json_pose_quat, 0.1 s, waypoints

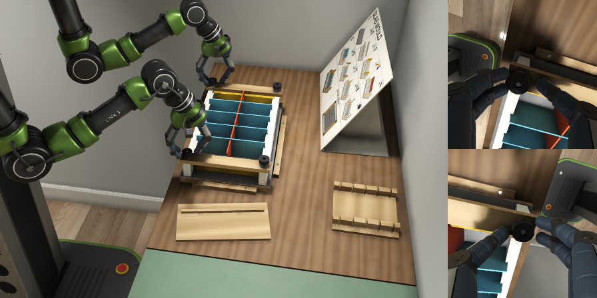R 457 39 959, -7 -2 -100, -94 -33 7, 33, tips 0 -25 146, 12 25 147, -12 24 147. L 462 390 959, -7 -2 -100, 98 20 -7, 33, tips 0 26 146, 12 -25 146, -12 -25 146. Base. Camera 731 -963 1833, -13 75 -64, 99 17 0
{"right": {"position": [0.457, 0.039, 0.959], "rotation": [0.027, 0.815, -0.579, -0.022], "gripper": 0.033, "thumb": [0.000, -0.025, 0.146], "index": [0.012, 0.025, 0.147], "middle": [-0.012, 0.024, 0.147]}, "left": {"position": [0.462, 0.390, 0.959], "rotation": [0.020, -0.634, -0.773, 0.029], "gripper": 0.033, "thumb": [0.000, 0.026, 0.146], "index": [0.012, -0.025, 0.146], "middle": [-0.012, -0.025, 0.146]}, "base": [0.000, 0.000, 0.000]}

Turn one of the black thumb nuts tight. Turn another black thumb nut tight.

{"right": {"position": [0.458, 0.040, 0.959], "rotation": [0.024, 0.815, -0.579, -0.019], "thumb": [0.000, -0.026, 0.146]}, "left": {"position": [0.455, 0.387, 0.959], "rotation": [-0.013, -0.634, -0.773, -0.013], "gripper": 0.034, "index": [0.012, -0.024, 0.147], "middle": [-0.012, -0.024, 0.146]}}
